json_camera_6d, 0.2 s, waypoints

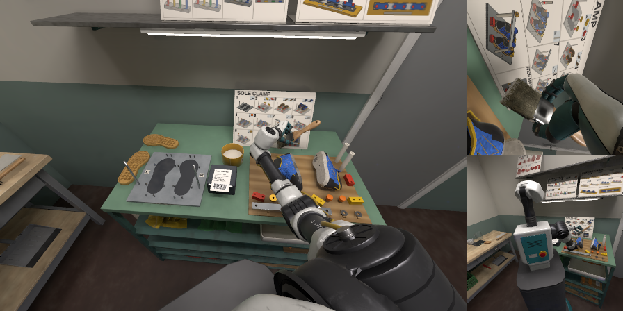R 270 -87 833, 80 32 51, -1 -84 55, 45, tips 14 16 124, 23 76 126, 6 76 125, -10 43 56, -22 42 51. Base. Head -30 45. Camera 670, 0 -70 -71
{"arm": {"position": [0.270, -0.087, 0.833], "rotation": [-0.605, 0.443, 0.662, -0.013, -0.837, 0.547], "gripper": 0.045, "thumb": [0.014, 0.016, 0.124], "index": [0.023, 0.076, 0.126], "middle": [0.006, 0.076, 0.125], "ring": [-0.010, 0.043, 0.056], "little": [-0.022, 0.042, 0.051]}, "base": [0.000, 0.000, 0.000], "head": [-0.524, 0.785]}

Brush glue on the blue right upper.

{"arm": {"position": [0.370, -0.038, 0.826], "rotation": [-0.604, 0.374, 0.704, 0.262, -0.741, 0.618], "gripper": 0.031, "thumb": [0.016, 0.047, 0.116], "index": [0.021, 0.060, 0.123], "middle": [0.006, 0.061, 0.120], "ring": [-0.010, 0.043, 0.056], "little": [-0.021, 0.042, 0.051]}, "base": [0.000, 0.000, 0.000], "head": [-0.522, 0.784]}
